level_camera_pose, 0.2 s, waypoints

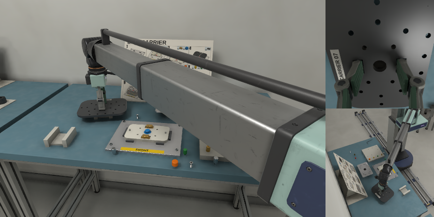R -249 378 772, 0 100 0, 15 0 -99, 51. Base. Camera 1279, 0 46 89, 100 0 0
R438594443500600500515500401051 B500500500

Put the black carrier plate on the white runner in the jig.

R438595443
